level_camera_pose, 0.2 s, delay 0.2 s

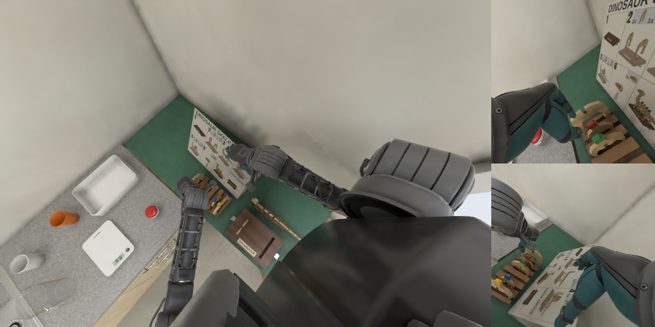R -24 640 206, 0 100 0, -77 0 64, 96, tips 15 -12 123, 21 106 124, 4 106 125, -13 107 122. L -243 806 150, 0 100 0, 77 0 -64, 11, tips 15 -28 124, 15 -65 125, 6 -43 74, -10 -40 66. Base. Camera 977, 0 95 31, 100 0 0
R494660302500600500423500564096t500500500i500500500m500500500r500500500 L439702288500600500577500436011t500500500i500500500m500500500r500500500 B500500500

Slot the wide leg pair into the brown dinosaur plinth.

L431705295500600500577500436011t500501500i499500500r500500499
